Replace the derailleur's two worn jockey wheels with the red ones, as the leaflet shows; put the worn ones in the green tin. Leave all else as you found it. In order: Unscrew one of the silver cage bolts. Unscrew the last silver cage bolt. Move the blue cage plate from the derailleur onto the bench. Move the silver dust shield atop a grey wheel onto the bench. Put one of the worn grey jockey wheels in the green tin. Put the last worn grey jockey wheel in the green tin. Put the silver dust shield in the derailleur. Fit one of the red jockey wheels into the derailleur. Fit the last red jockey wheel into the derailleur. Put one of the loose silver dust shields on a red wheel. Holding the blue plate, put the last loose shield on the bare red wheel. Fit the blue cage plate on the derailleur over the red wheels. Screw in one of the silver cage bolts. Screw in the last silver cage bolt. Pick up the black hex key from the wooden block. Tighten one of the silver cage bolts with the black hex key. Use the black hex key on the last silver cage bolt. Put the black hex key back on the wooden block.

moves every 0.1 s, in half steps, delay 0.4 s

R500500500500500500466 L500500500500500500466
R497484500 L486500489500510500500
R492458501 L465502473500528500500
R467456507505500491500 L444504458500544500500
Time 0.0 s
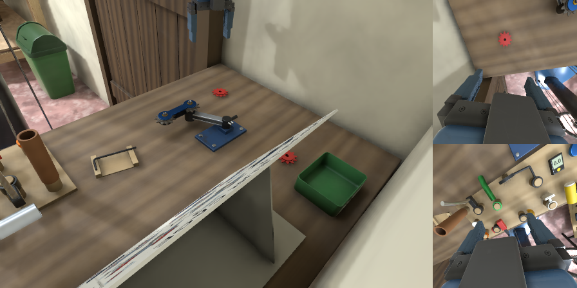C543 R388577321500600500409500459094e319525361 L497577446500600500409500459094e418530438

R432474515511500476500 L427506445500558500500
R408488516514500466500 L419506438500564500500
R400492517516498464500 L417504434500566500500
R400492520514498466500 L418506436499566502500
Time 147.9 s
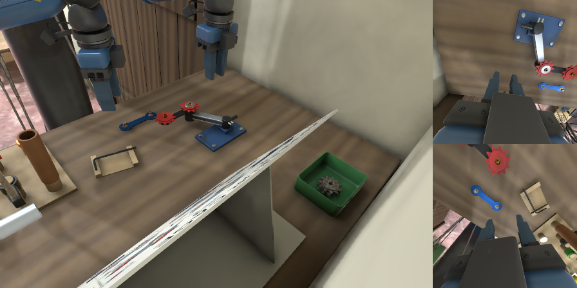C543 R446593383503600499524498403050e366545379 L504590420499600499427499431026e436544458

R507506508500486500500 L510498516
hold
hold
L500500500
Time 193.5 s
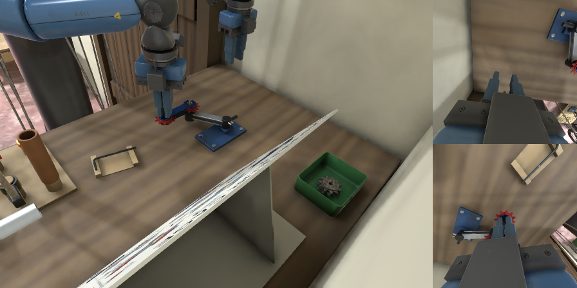C543 R473597380500600500406500534007e393541380 L515588435500600500427500432027e438544455

R499498504500570500500
R499498504500522500500
R499498504502458501500
R500498500502406501500
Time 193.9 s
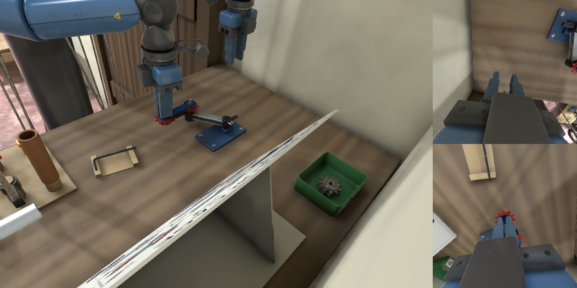C543 R473597380500600500465500594007e393541380 L515588435500600500427500432027e438544455

R501500498501386498500
R500500500501384498500
R498500499500384500500
R500500500500384500500
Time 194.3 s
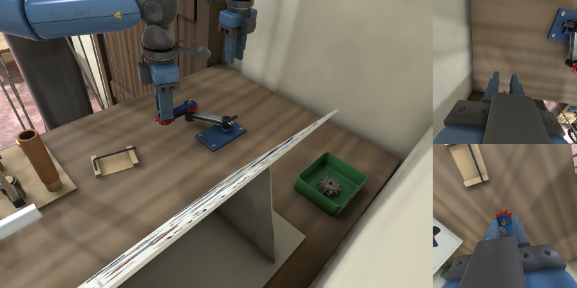C543 R473596380499600500443500582030e393541380 L515587436500600500427500432027e438544455

R500500500500384500500
R500498500500384500500
R500498500500384500500
R500500500500384500500
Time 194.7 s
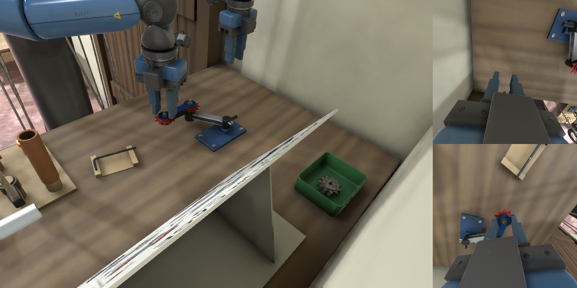C543 R473597380500600500400500508030e393541380 L515588435500600500427500432027e438544455

R500500500500384500500
R500500500500384500500
R499500502500382500500
R499500502500384500500
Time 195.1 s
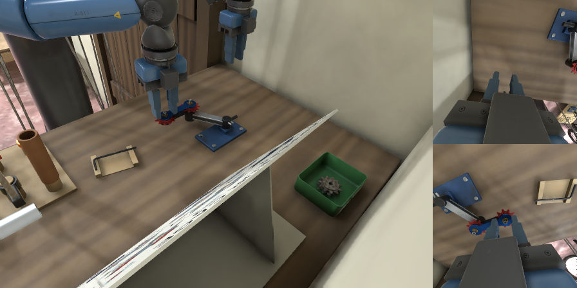C543 R473596380500600500432500427030e393541380 L515588435500600500427500432027e438544455

R500500500500384500500
R498500499500384500500
R498498499500384500500
R500498500500384500500
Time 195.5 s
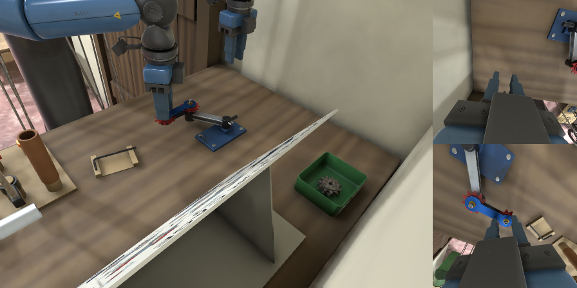C543 R473597380500600500515500401030e393541380 L515588435500600500427500432027e438544455

R500500500500384500500
R500500500500384500500
R500500500500384500500
R500500500500384500500
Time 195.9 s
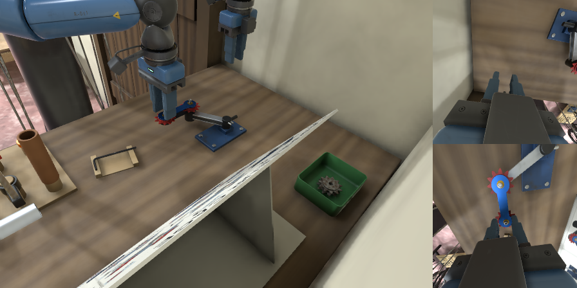C543 R473596380500600500586500450030e393541380 L515587435500600500427500432027e438544455

R500500500500384500500
R500498500500384500470
R500498500500384500500
R500500500501390498500
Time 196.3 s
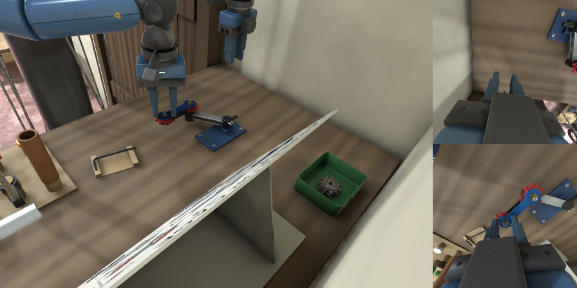C543 R473597380500600500593500536030e393541380 L515588435500600500427500432027e438544455

R500500500501432498500
R500500500500478500500
hold
hold
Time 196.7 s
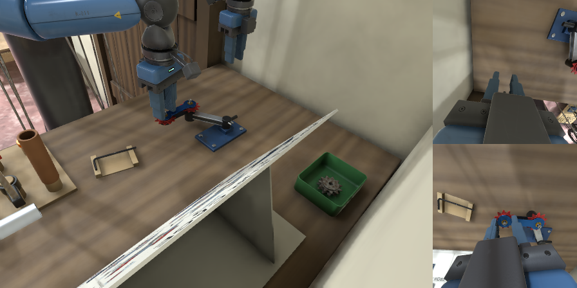C543 R473596380500600500532500595023e393541380 L515588435500600500427500432027e438544455

hold
hold
R500500503500550500500
R500500503500600500500
R500500503500614500500
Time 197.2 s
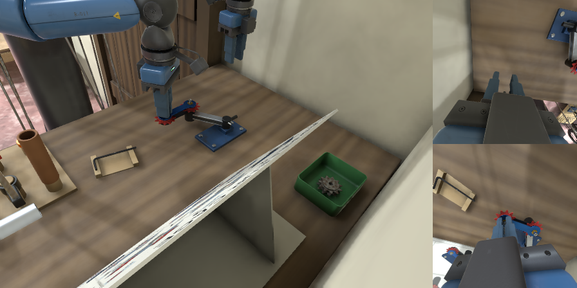C543 R473597380500600500523500597007e393541380 L515587435500600500427500432027e438544455

R500500503500616500500
R500500503500618500500
R500498503500618500500
R500498503500618500500
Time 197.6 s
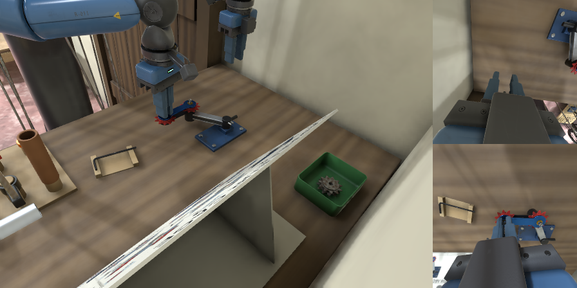C543 R473597380500600500573500568007e393541380 L515587435500600500427500432027e438544455

R500498503500618500500
R500498503500618500500
R499498502500618500500
R499498502500618500500
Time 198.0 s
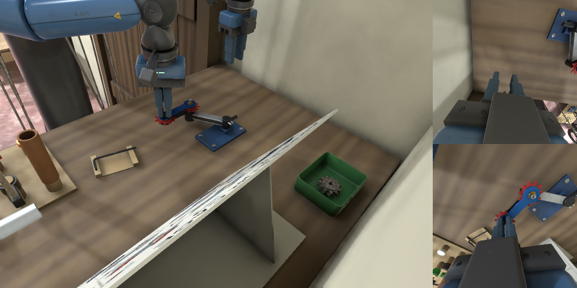C543 R473597380500600500599500486007e393541380 L515588435500600500427500432027e438544455

R498498503500618500500
R499498504500618500500
R499498504500618500500
R499498504500618500500
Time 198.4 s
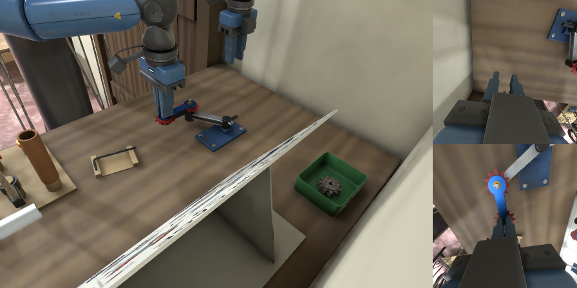C543 R473597380500600500551500414007e393541380 L515588435500600500427500432027e438544455

R499498504500616500500
R499498504502616501500
R499498504502618501500
R499498504500618500500
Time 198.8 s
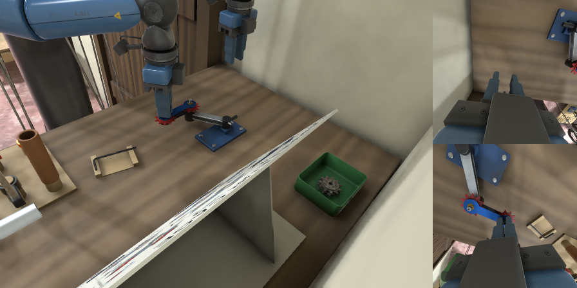C543 R473597380500600499465500406007e393541380 L515587435500600500427500432027e438544455

R499498504500618500500
R499498504501618498500
R501498506501616498500
R501498506500616500500
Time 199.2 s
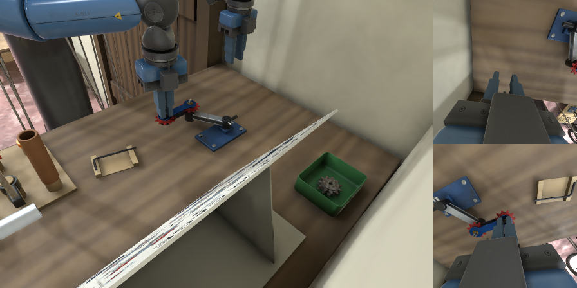C543 R473597379499600500405499468007e393541380 L515588435500600500427500432027e438544455

R501498506500618500500
R501498506500618500500
R501498506500610500523
R502498504501572498500
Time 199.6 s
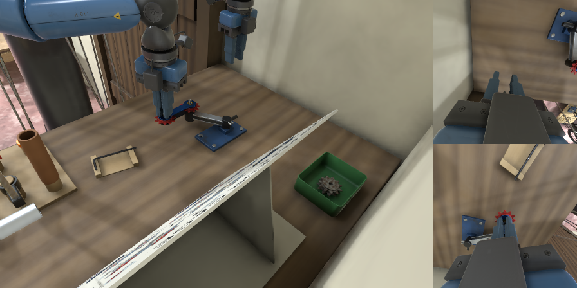C543 R473597379500600500416500553007e393541380 L515587435500600500427501432027e438544455

R502498504501522498500
R502498504501460498500
R500498503500408500500
R500500500500388500500
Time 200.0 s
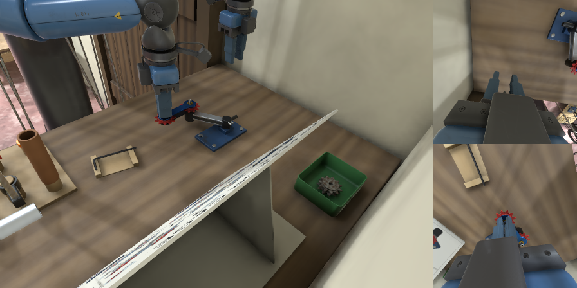C543 R473597380499600500474500597007e393541380 L515588435500600500427500432027e438544455

R500500500500384500500
R500500500500384500500
R500498500500384500500
R500498500500384500500
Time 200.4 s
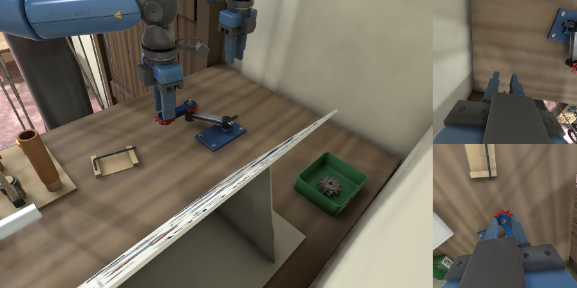C543 R473597380500600500427500568030e393541380 L515588436500600500427500431027e438544455

R500500500502384501500
R500500500502384501500
R500500500500384500500
R500500500501384498500
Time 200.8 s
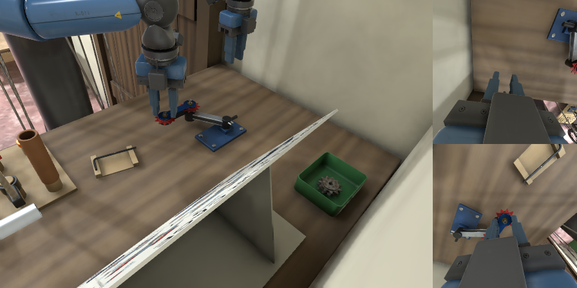C543 R473596380500600500401500485030e393541380 L515587435500600500427500432027e438544455

R500500500500384500500
R498498499500384500500
R499498502500382500500
R500500500500382500500
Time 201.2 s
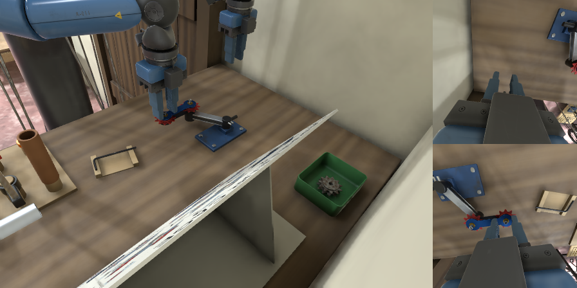C543 R473597380500600500450500414030e393541380 L515588435500600500427500432027e438544455

R500500500500384500500
R500500500500384500500
R500500500500384500500
R500500500500384500500
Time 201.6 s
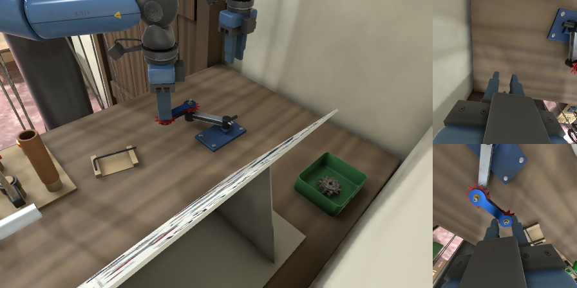C543 R473596380500600500536500407030e393541380 L515587435500600500427500432027e438544455

R500498500500382500500
R500498500500382500500
R500500500500384500500
R500500500501384498500
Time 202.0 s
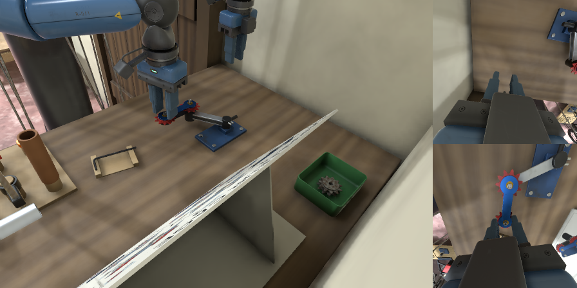C543 R473597380500600500595500470030e393541380 L515588435500600500427500432027e438544455

R500500500501384498470
R498500499500384500500
R497500500500392500500
R499498502500434500500
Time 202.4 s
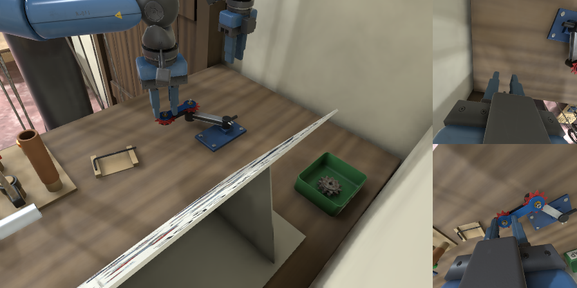C543 R473596380500600500583500556030e393541380 L515588435500600500427500432027e438544455

R500500500500478500500
hold
hold
R502500504
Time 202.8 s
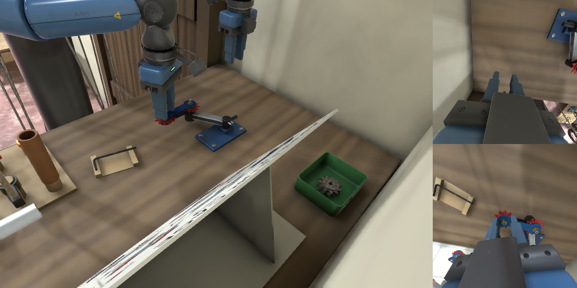C543 R473596380500600500524500597013e393541380 L515588435500600500427500432027e438544455

hold
hold
R502500504500550500500
R502500504500600500500
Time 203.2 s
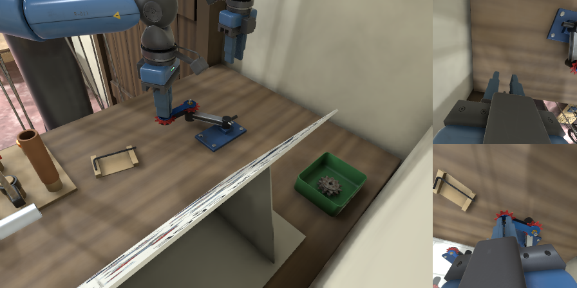C543 R473596380500600500523500597007e393541380 L515587435501600500427501432027e438544455

R502500504500616500500
R502500504500616500500
R502500504500618500500
R502500504500618500500
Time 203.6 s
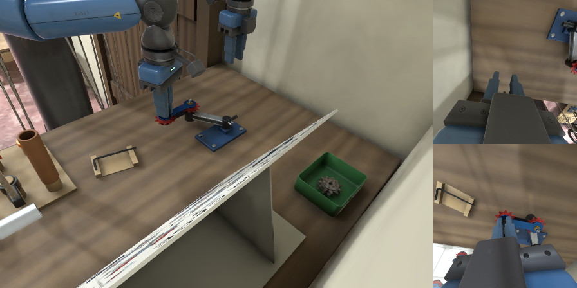C543 R473596380500600500557501582007e393541380 L515587435501600500427501432027e438544455

R502500504500618500500
R502500504500618500500
R502500504501618498500
R500500503501618498500
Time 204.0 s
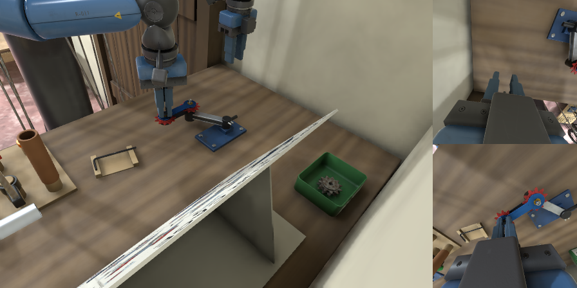C543 R473597380499600500600501508007e393541380 L515587435500600500427500432027e438544455

R500500503500618500500
R500500503500618500500
R501500506500618500500
R499500504500618500500
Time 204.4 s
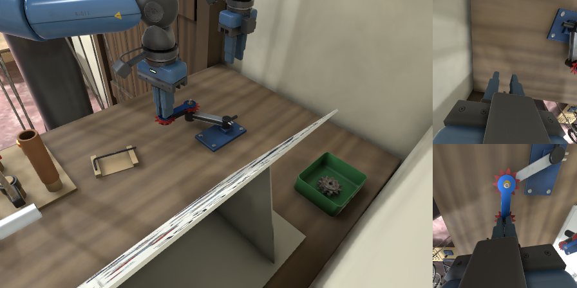C543 R473597380500600500569500428007e393541380 L515587435500600500427500432027e438544455

R499500504503618500500
R499502504503618500500
R501502506500620500500
R499502507500612500500
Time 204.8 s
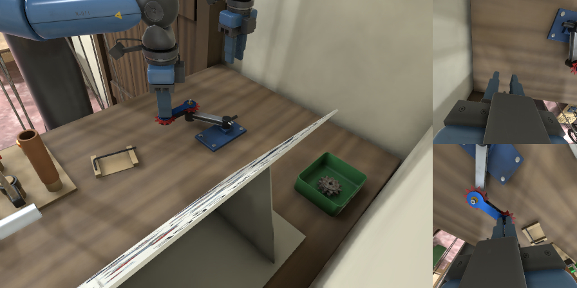C543 R473596380500600499487499401006e393540380 L515587435500600500427500432027e438544455

R501502506503570500500
R501502506503526500500
hold
hold
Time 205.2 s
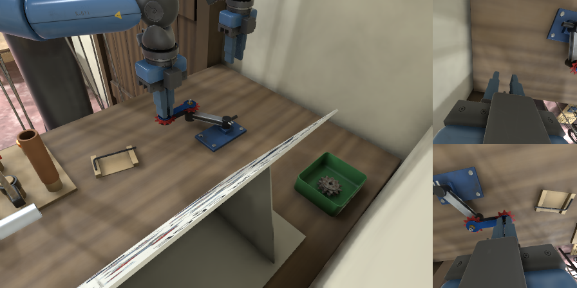C543 R473596379500600499416499445007e393540380 L515587435501600500427501432027e438544455

R500500500500500500500
hold
hold
hold
R500500500
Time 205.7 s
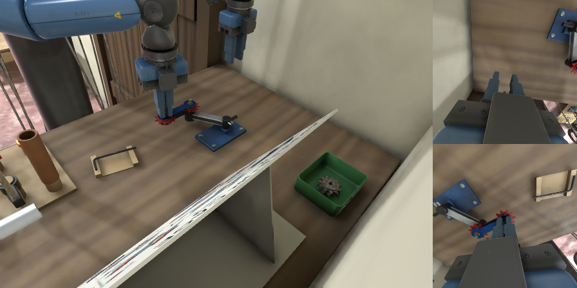C543 R473596380500600500411499455007e393541380 L515587435500600500427500432027e438544455

hold
hold
hold
R500500500500500500519
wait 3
R500498500500500500504
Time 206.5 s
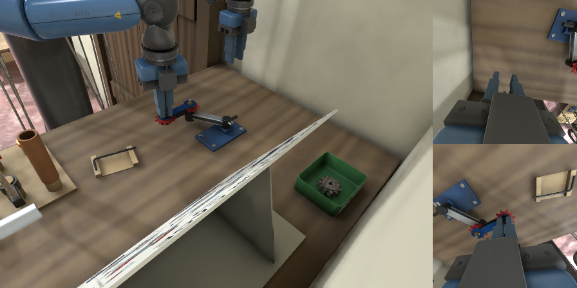C543 R473596380500600500411499455007e393541380 L515587435500600500427500432027e438544455

R498484499501500498500 L493500492500486500500
R497462498502500497500 L486500479500462500500
R481450482509496489500 L477502464500436500500
R460450461519490476500 L469502455500416500500
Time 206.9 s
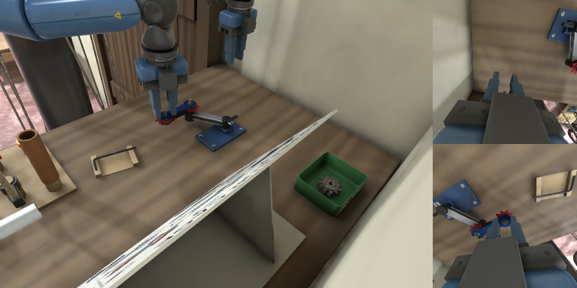C543 R473596380499600500411499455030e393541380 L515588435500600500427500432027e438544455

R447452445524486470500 L467500451500408500500
R445452441523486467500 L466500450498408499500
R445452441522486466500 L466502450497408500500
R446452442522486466500 L469504452497408500500
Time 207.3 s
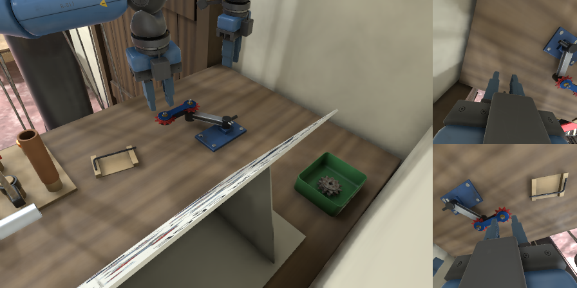C543 R469587375509599507413512452030e385543378 L510588428500600501465501406027e437544456

R446450442520486465500 L470504454499408502500
R448450443519486464500 L469504452499406502500
R449452445517488465500 L468502450500406500500
R451456446516490470500 L468502450498408499500
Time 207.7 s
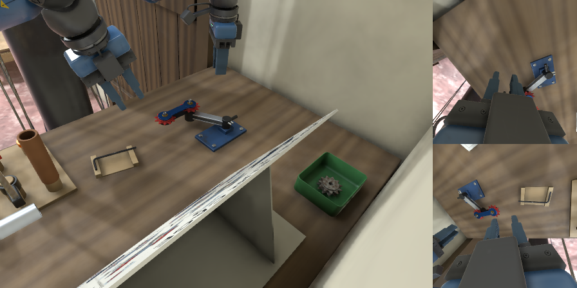C543 R456576362532591526426542448030e367545379 L503588417501600500534500406027e436544459

R462466457511492476500 L467502451498406499500
R474478472508494483500 L466502450499404502500
R486488486505496491500 L467504451499404502500
R497494495 L472506455497408500500
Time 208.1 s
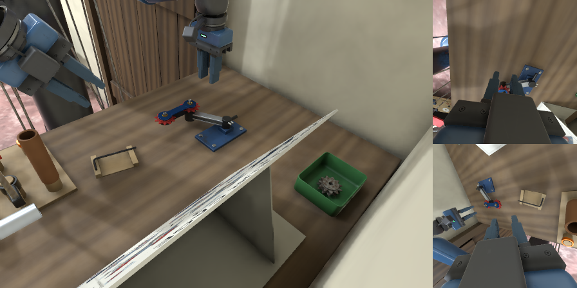C543 R445565350551575541445566449030e363544383 L495589406501600501587500451027e438544460

L480510467498434499500
R500500500 L486518482500464500474
L492524491499486502500
L498528496499496502500
